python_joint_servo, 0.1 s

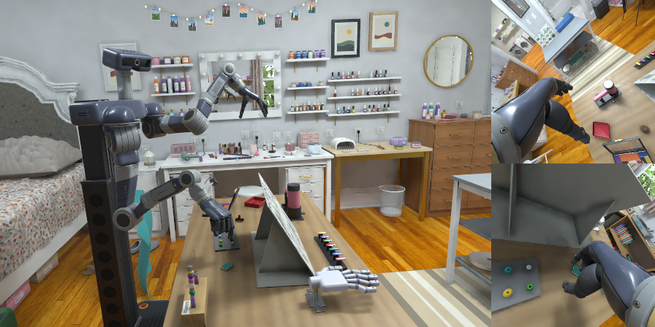R joints 53 1 -44 115 -12 -81 20, 433 -296 92, 2 0 -100, 86 -51 1, 26, tips 15 18 124, 15 75 126, 6 43 74, -10 40 66, -21 39 60. L joints -36 99 45 76 -64 -105 -30, 568 168 486, 0 0 -100, -100 0 0, 96, tips 15 12 123, 21 -106 124, 4 -106 125, -13 -107 122, -28 -104 102. Torso joints 607. Base. Camera 546 -1411 595, -1 98 -21, 100 0 -5
right.servo_j([0.933, 0.025, -0.774, 2.012, -0.206, -1.406, 0.354])
right.gripper.move(0.026)
right.move_thumb(0.015, 0.018, 0.124)
right.move_index(0.015, 0.075, 0.126)
right.move_middle(0.006, 0.043, 0.074)
right.move_ring(-0.010, 0.040, 0.066)
right.move_little(-0.021, 0.039, 0.060)
left.servo_j([-0.627, 1.729, 0.793, 1.331, -1.111, -1.834, -0.528])
left.gripper.move(0.096)
left.move_thumb(0.015, 0.012, 0.123)
left.move_index(0.021, -0.106, 0.124)
left.move_middle(0.004, -0.106, 0.125)
left.move_ring(-0.013, -0.107, 0.122)
left.move_little(-0.028, -0.104, 0.102)
torso.move(0.607)
base.move(0.000, 0.000, 0.000)

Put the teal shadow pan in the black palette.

right.servo_j([0.991, 0.102, -0.691, 1.902, -0.107, -1.351, 0.283])
right.gripper.move(0.027)
right.move_index(0.015, 0.075, 0.125)
